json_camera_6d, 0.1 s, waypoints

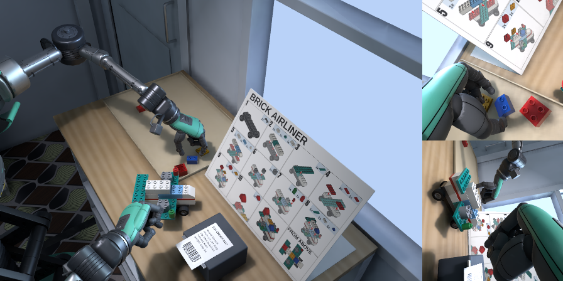R -120 194 891, 62 28 74, -13 -89 44, 0, tips 21 44 80, 17 48 124, 6 44 75, -10 40 66, -22 39 60. L -59 35 1186, -1 72 69, -100 -1 -1, 26, tips 15 -18 125, 15 -75 125, 6 -43 75, -10 -40 66, -21 -39 60. Base. Camera 1717, 0 -72 -69
{"right": {"position": [-0.120, 0.194, 0.891], "rotation": [-0.776, 0.370, 0.510, -0.132, -0.887, 0.443], "gripper": 0.000, "thumb": [0.021, 0.044, 0.080], "index": [0.017, 0.048, 0.124], "middle": [0.006, 0.044, 0.075], "ring": [-0.010, 0.040, 0.066], "little": [-0.022, 0.039, 0.060]}, "left": {"position": [-0.059, 0.035, 1.186], "rotation": [0.004, 0.690, -0.724, -1.000, -0.007, -0.013], "gripper": 0.026, "thumb": [0.015, -0.018, 0.125], "index": [0.015, -0.075, 0.125], "middle": [0.006, -0.043, 0.075], "ring": [-0.010, -0.040, 0.066], "little": [-0.021, -0.039, 0.060]}, "base": [0.000, 0.000, 0.000]}

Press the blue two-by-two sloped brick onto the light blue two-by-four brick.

{"right": {"position": [-0.120, 0.193, 0.891], "rotation": [-0.779, 0.364, 0.511, -0.126, -0.888, 0.442], "gripper": 0.000, "thumb": [0.021, 0.044, 0.080], "index": [0.017, 0.048, 0.124], "middle": [0.006, 0.044, 0.075], "ring": [-0.010, 0.040, 0.066], "little": [-0.022, 0.039, 0.060]}, "left": {"position": [-0.059, 0.045, 1.193], "rotation": [0.004, 0.690, -0.724, -1.000, -0.007, -0.013], "gripper": 0.026, "thumb": [0.015, -0.018, 0.125], "index": [0.015, -0.075, 0.125], "middle": [0.006, -0.043, 0.075], "ring": [-0.010, -0.040, 0.065], "little": [-0.021, -0.039, 0.060]}, "base": [0.000, 0.000, -0.001]}
